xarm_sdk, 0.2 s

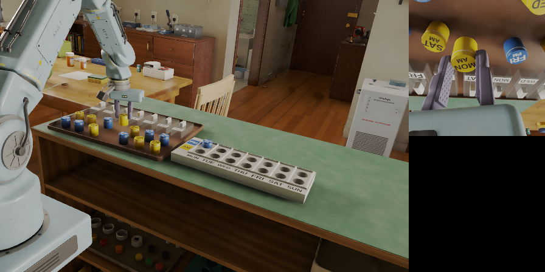R 579 152 74, 0 1 -100, -36 93 0, 29. Base. Camera -247 -546 469, 83 39 -39, 45 -89 8
arm.set_servo_cartesian([579.0, 151.6, 73.7, 179.8, 0.4, -158.6])
arm.set_gripper_position(341)
base.move(0.0, 0.0, 0.0)

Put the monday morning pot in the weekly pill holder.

arm.set_servo_cartesian([577.6, 109.4, 93.7, 180.0, 0.2, -162.3])
arm.set_gripper_position(296)
